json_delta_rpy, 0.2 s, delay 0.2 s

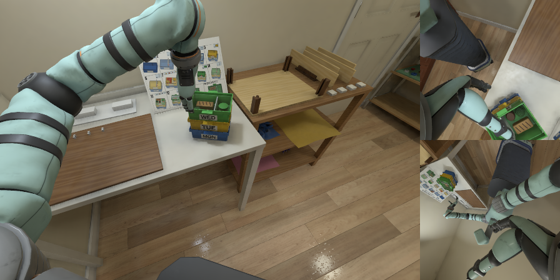R 139 -453 630, 38 83 41, -28 53 -80, 81, tips 13 -10 103, 18 89 104, 3 90 105. L 529 210 295, 68 23 -70, 66 22 72, 81, tips 13 10 103, 20 -87 105, 5 -90 105. Base. Head 16 42. Camera 134 22 571, 63 21 -75, 28 -96 -3

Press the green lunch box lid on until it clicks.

{"right": {"position": {"x": 0.4, "y": 0.1, "z": 0.0}}, "left": {"position": {"x": 0.4, "y": -0.1, "z": -0.1}}}
